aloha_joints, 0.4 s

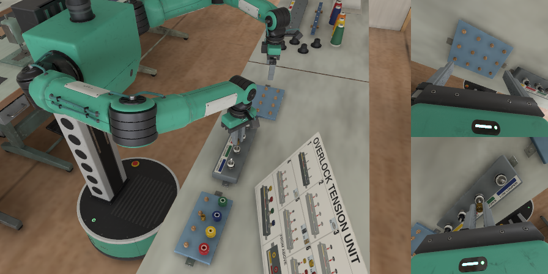R joints 101 17 -109 89 -80 75 -78, 610 -25 102, 1 -1 -100, -55 -83 0, 15. L joints 98 54 -96 92 -85 90 -126, 627 346 169, 0 0 -100, 27 -96 0, 110. Torso joints 630. Base. Camera 799 -753 848, -28 66 -70, 93 37 -2
[1.716, 0.937, -1.675, 1.614, -1.483, 1.578, -2.191, 1.00, 1.762, 0.299, -1.907, 1.546, -1.388, 1.303, -1.362, 0.13, 0.630, 0.000, 0.000, 0.000]

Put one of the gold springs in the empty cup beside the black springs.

[1.716, 0.937, -1.676, 1.614, -1.483, 1.578, -2.191, 1.00, 1.744, 0.296, -1.915, 1.541, -1.404, 1.288, -1.361, 0.10, 0.630, 0.000, 0.000, 0.000]
